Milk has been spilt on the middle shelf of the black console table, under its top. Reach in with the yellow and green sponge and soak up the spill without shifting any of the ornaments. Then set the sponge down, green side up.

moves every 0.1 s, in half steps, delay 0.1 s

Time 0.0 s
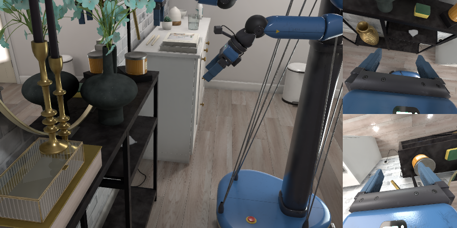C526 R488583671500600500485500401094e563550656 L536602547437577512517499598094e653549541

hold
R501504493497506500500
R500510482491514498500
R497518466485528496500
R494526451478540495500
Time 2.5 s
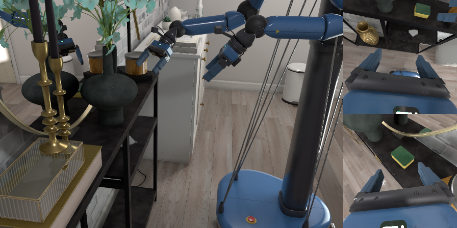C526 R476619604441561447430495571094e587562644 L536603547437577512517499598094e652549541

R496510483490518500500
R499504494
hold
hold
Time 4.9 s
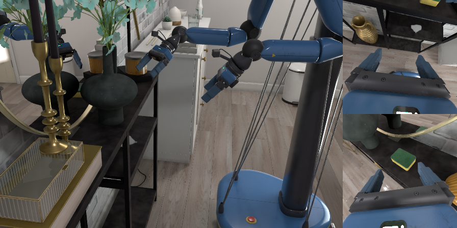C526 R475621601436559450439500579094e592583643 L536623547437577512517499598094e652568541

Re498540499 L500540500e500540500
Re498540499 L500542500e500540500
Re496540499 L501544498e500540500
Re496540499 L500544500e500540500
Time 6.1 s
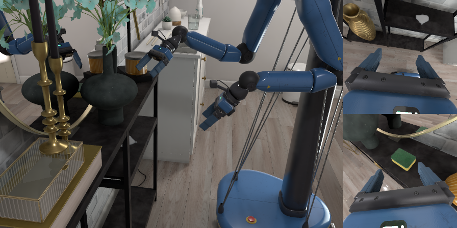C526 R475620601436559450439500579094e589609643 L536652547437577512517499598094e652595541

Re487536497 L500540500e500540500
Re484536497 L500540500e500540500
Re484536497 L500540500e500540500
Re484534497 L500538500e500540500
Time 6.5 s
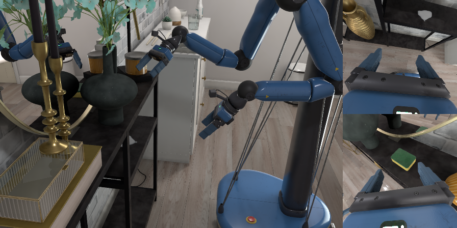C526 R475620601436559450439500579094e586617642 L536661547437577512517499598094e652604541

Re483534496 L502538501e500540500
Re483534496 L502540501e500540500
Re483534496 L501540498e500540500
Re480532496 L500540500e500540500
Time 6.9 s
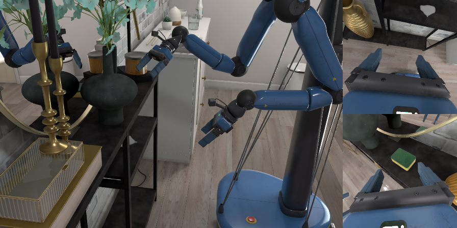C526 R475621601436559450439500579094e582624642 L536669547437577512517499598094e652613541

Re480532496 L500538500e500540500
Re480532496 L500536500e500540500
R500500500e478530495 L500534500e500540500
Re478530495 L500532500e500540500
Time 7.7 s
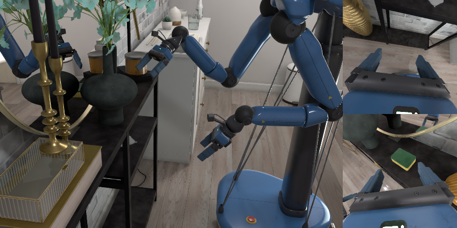C526 R475621601436559450439500579094e573638640 L536685547437577512517499598094e653630541

Re487516497 L500524500e500522500
Re487514497 L500520500e500520500
R500502500e490512497 L500518500e500518500
Re491510498 L500516500e500516500
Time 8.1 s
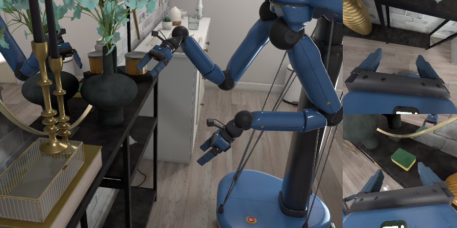C526 R475621601436559450439500579094e570641640 L536690547437576512517499598094e652635541

L500514500e500514500
L500510500e500510500
L500508500e500506500
Le500504500
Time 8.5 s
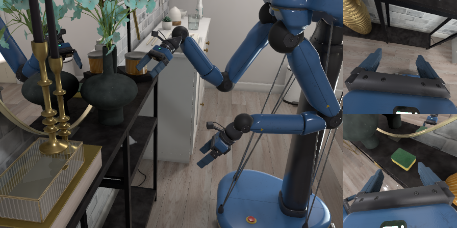C526 R475621601436559450439500579094e568643639 L536692547437577512517499598094e652638541

hold
hold
R493510499
R484522500
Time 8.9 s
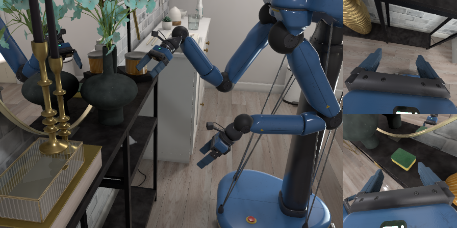C526 R475621601436559450439500579094e568643639 L536693547437577512517499598094e652639541

R470542501
R457558501
R452564502500502500500
R453558500
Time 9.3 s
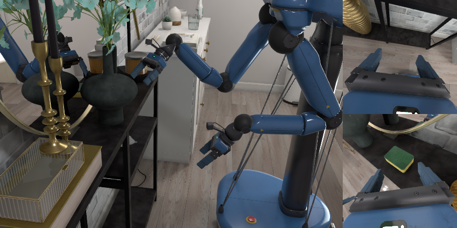C526 R468631601436559450439500579094e569644640 L536693547437577512517499598094e652639541

R456538490
R458518478
R459506471
R460500470502500501491
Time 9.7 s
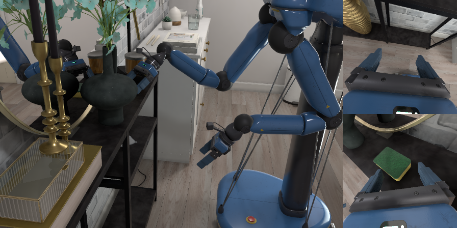C526 R458639598436559451439500579094e566642639 L536693547437577512517499598094e652639541

R461498468
R462498471
R468500476
R478500482
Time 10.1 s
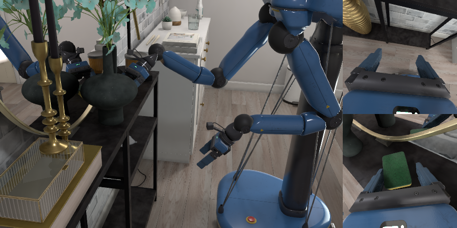C526 R449638591436559451439499579085e559637635 L536693547437577512517499598094e652639541

R489498491
hold
hold
R500500500500500500467
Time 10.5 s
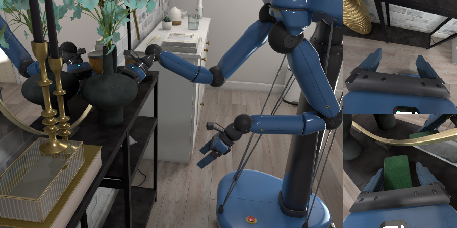C526 R447638589436559451439499579085e557635634 L536693547437577512517499598094e652639541

R500500500
hold
hold
hold
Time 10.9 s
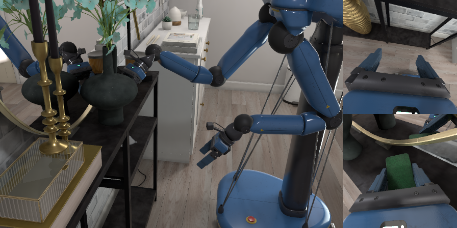C526 R447638589436559451439499579066e557635634 L536693547437577512517499598094e652639541

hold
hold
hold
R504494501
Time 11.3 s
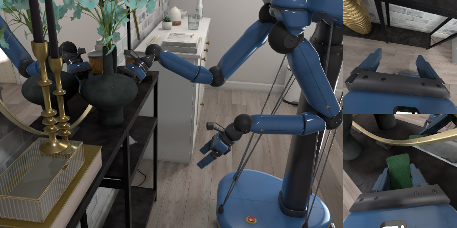C526 R447638589436559451439499579054e557635634 L536693547437577512517499598094e652639541

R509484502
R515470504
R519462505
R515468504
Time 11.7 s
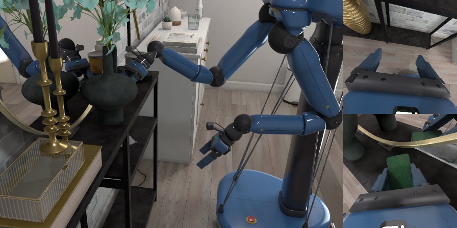C526 R450634590436559451439499579059e557635634 L536693547437577512517499598094e652639541

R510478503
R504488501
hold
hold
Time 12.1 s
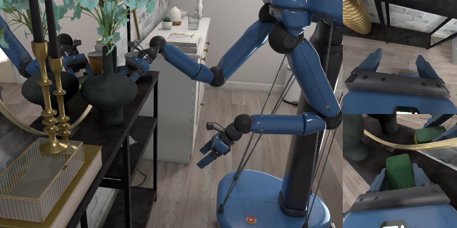C526 R452630591436559451439499579066e557635634 L536693547437577512517499598094e652639541

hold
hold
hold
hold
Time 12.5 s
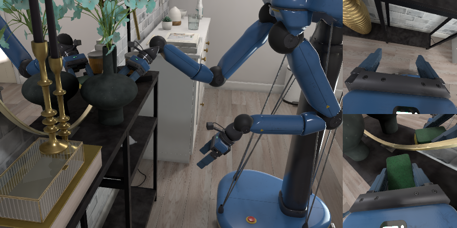C526 R451630590436559451439499579058e557635634 L536693547437577512517499598094e652639541

hold
R514500499
R532500495
R559500492500498500500
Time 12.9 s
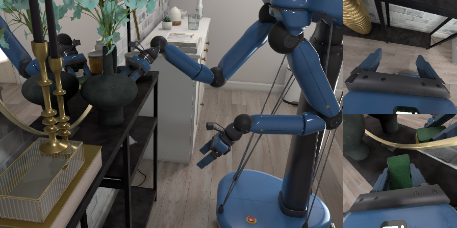C526 R454630590436559451439499579054e558635634 L536693547437577512517499598094e652639541

R580498488500496500500
R597500486498496499500
R605500486498496499500
R608500485501494498500
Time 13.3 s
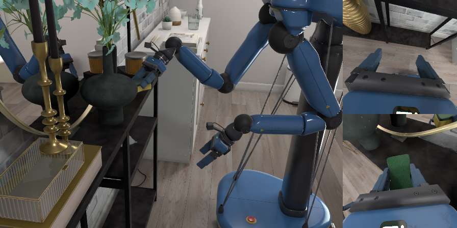C526 R469630588437559450438500578054e568643634 L536693547437577512517499598094e652639541

R605504486
R591524487500496500500
R573548490
R544576494500502500500
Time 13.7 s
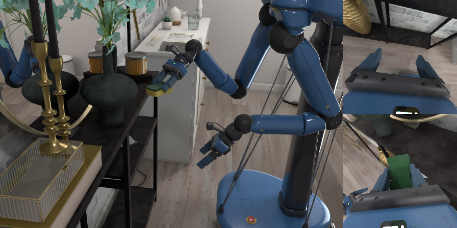C526 R493633585438559448435499576054e584650636 L536693547437577512517499598094e652639541

R518596500500504500500
R505606504498504499500
R500608503498504499500
R500606503500506500500
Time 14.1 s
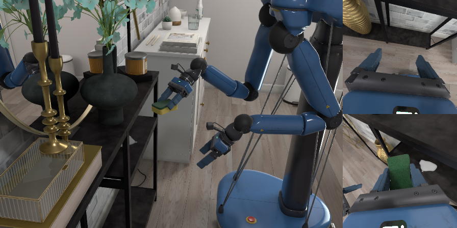C526 R497651585437559449437500578054e599655641 L536693547437577512517499598094e652639541

R502604501500506500500
R502600501500504500500
R500590503
R500566503
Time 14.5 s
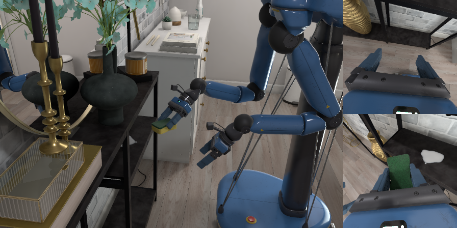C526 R497677586435559452440500580054e607656644 L536693547437577512517499598094e652639541

R502538501
R502518501
hold
hold
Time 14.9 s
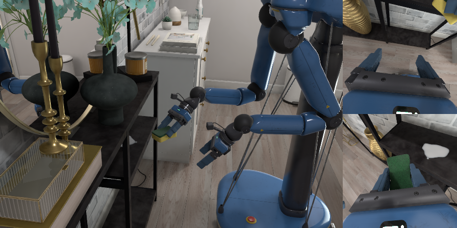C526 R497685586435559452440500580054e609656645 L536693547437577512517499598094e652639541

hold
hold
R488504498
R474514497
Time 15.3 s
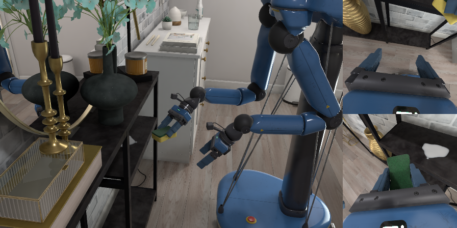C526 R497685586435559452440500580054e609656645 L536693547437577512517499598094e652639541

R453528497
R433538496
R422542498
R418540499
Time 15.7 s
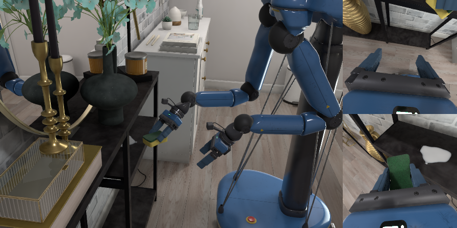C526 R485692585435559452440500580054e600655641 L536693547437577512517499598094e652639541

R421532502
R427524507
R430518510
R432514514
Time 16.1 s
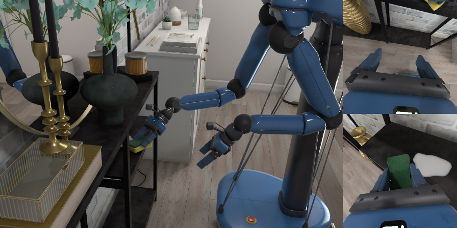C526 R468699586435559451440500580054e583650637 L536693547437577512517499598094e652639541

R447510524
R466508534
R489506548
R503506562 L500500500
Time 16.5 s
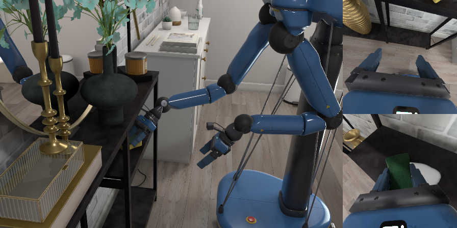C526 R458700591435559451440500580054e571645636 L536693547437577512517499598094e652639541

R512506567
R512504567
R508504566
R499504564
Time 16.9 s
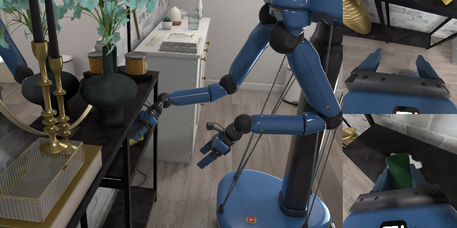C526 R459700605435559451440500580054e574647642 L536693547437577512517499598094e652639541

R482504550
R466504532
R466504500
R476504470
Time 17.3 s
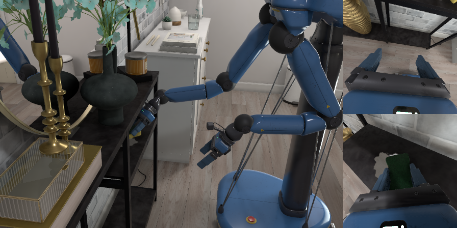C526 R454700614435559451440500580054e570645645 L536693547437576512517499598094e652639541

R485502446
R489504434 L500500500
R493504430
R495504431
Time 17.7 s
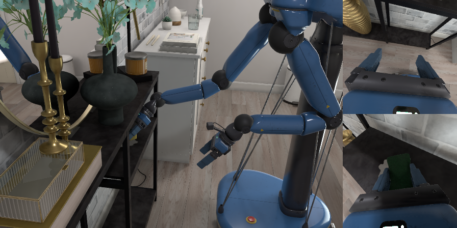C526 R451700603435559452440500580054e565642641 L536693547437577512517499598094e652639541

R496502432
R503502437
R525500454
R554496469
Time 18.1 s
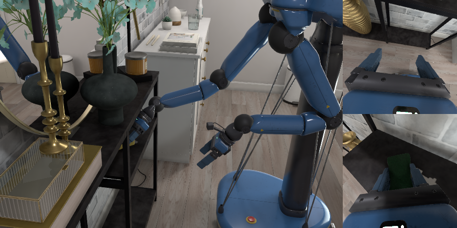C526 R450700590435559452440500580054e562639635 L536693547437577512517499598094e653639541

R576492480
R586488483
R588484484500500500500
R588480484
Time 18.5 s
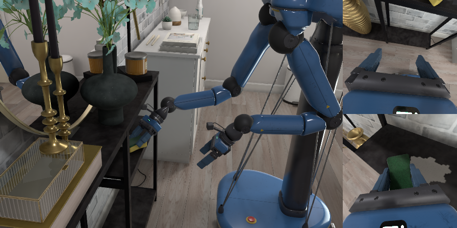C526 R467698586435559452440500580054e578648636 L536693547437577512517499598094e653639541

R591470484
R591458484
R584454486
R575456487
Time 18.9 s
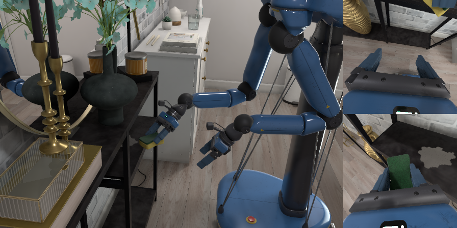C526 R486691583435559452440500580054e596654640 L536693547437577512517499598094e652639541

R557466490
R536478494
R517490496
hold
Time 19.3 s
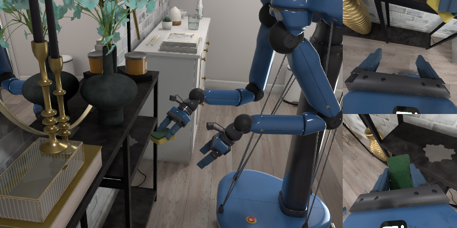C526 R496685581435559452440500580054e606656643 L536693547437577512517499598094e652639541

hold
R502486501
R500470503
R500446503500498500500
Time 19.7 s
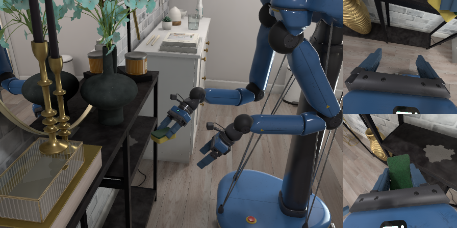C526 R497683581435559452440500580054e607656643 L536693547437577512517499598094e652639541

R502424504
R501408506500496500500
R501400506
R501396506500496500500
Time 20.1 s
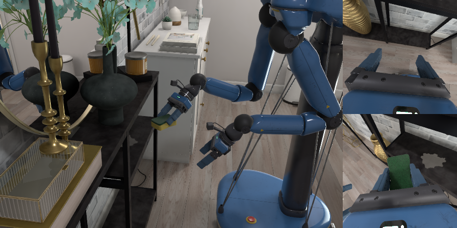C526 R497665583436559451439500579054e605656642 L536693547437577512517499598094e653639541

R501396506500496500500
R501396506500496500500
R496400507500496500500
R478414508500496500500
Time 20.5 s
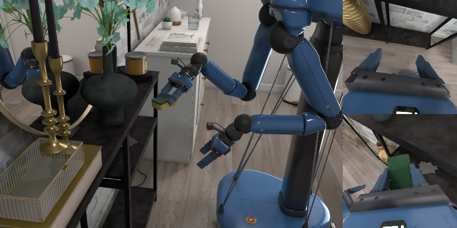C526 R497643584438559449436500577054e596654639 L536693547437577512517499598094e653639541

R457432508
R430460512
R410486514
R399502515
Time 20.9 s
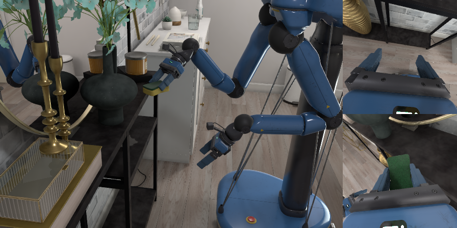C526 R485630586438559448435500576054e581649635 L536693547437577512517499598094e653639541

R399506515
R405508515
R415510512
R435516506
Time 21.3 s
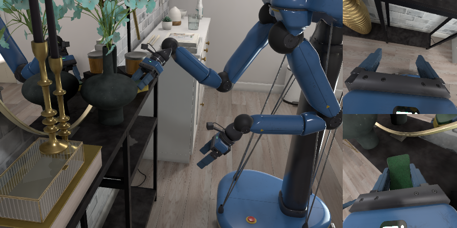C526 R464632589439559448435500576054e566642635 L536693547437577512517499598094e653639541

R457524501
R477528499
R491528498
R498516499500500500500
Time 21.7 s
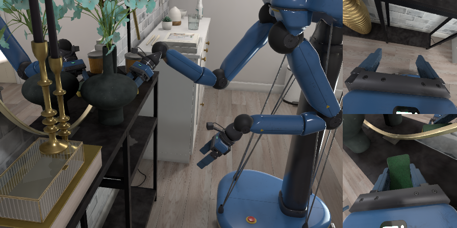C526 R455637590438559448435500576054e561638635 L536693547437577512517499598094e653639541

R501506498
hold
hold
R500502500500500500531
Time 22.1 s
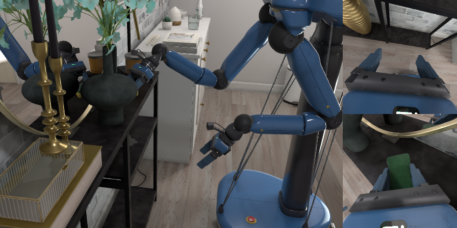C526 R455638589438559448435500576054e562639635 L536693547437577512517499598094e653639541

hold
hold
hold
hold
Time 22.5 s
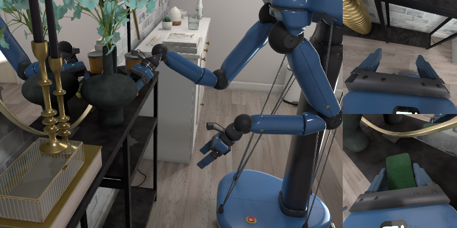C526 R455639589438559448435500576078e562639635 L536693547437577512517499598094e652639541

hold
R502496501500500500509
R508492506
R517488514
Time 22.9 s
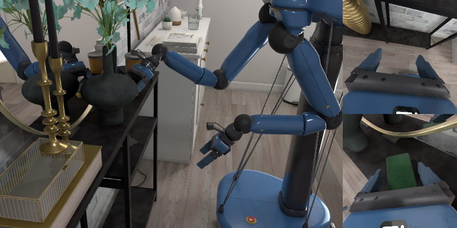C526 R456638590439559448435500576094e562639635 L536693547437577512517499598094e652639541

R532478527
R548466539
R559458548
R562454554
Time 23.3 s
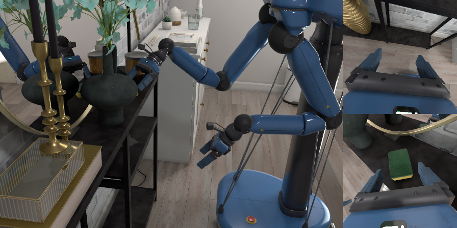C526 R464633597438559448435500576094e565642638 L536693547437577512517499598094e652639541

R560458550
R552462543
R539472532
R523484519
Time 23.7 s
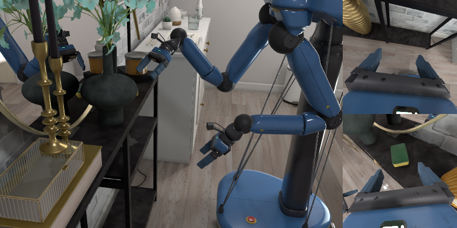C526 R476624607438559448435500576094e570644642 L536693547437577512517499598094e652639541

R510492510
hold
hold
hold
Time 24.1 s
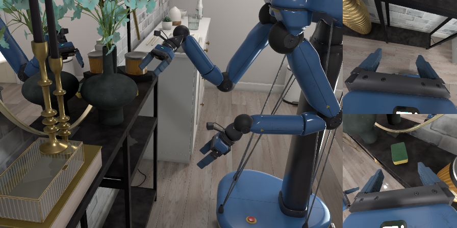C526 R478622609438559448435500576094e570645644 L536693547437577512517499598094e652639541

R501500498
hold
hold
hold
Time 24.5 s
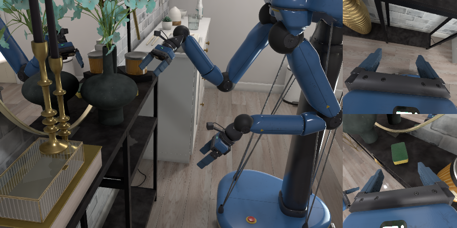C526 R478622609438559448435500576094e570645643 L536693547437577512517499598094e652639541

hold
hold
hold
hold
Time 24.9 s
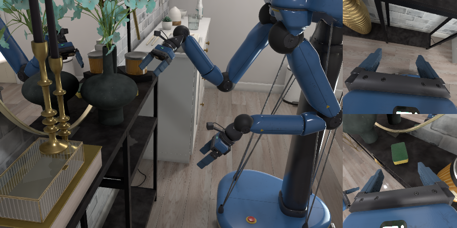C526 R478622609438559448435500576094e570645643 L536693547437577512517499598094e653639541

hold
hold
hold
hold
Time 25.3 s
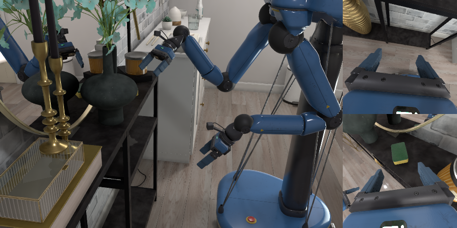C526 R478622609438559448435500576094e570645643 L536693547437577512517499598094e653639541

done
